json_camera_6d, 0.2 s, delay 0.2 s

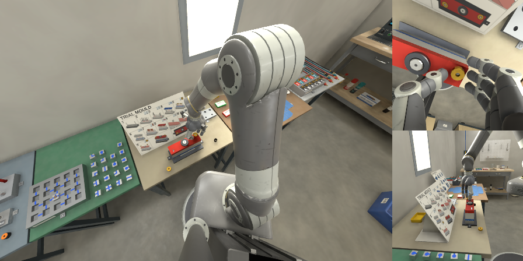R -6 20 832, 0 52 86, 65 -65 39, 38, tips 0 -32 176, 30 27 178, 0 30 178, -30 28 178. Base. Camera 860, 0 -52 -85
{"arm": {"position": [-0.006, 0.020, 0.832], "rotation": [-0.762, -0.554, 0.336, 0.648, -0.652, 0.394], "gripper": 0.038, "thumb": [0.000, -0.032, 0.176], "index": [0.030, 0.027, 0.178], "middle": [0.000, 0.030, 0.178], "ring": [-0.030, 0.028, 0.178]}, "base": [0.000, 0.000, 0.000]}

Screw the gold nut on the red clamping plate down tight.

{"arm": {"position": [-0.005, 0.019, 0.831], "rotation": [-0.980, 0.167, -0.103, -0.197, -0.840, 0.507], "gripper": 0.038, "thumb": [0.000, -0.032, 0.176], "index": [0.030, 0.029, 0.178], "middle": [0.000, 0.031, 0.178], "ring": [-0.030, 0.029, 0.178]}, "base": [0.000, 0.000, 0.000]}
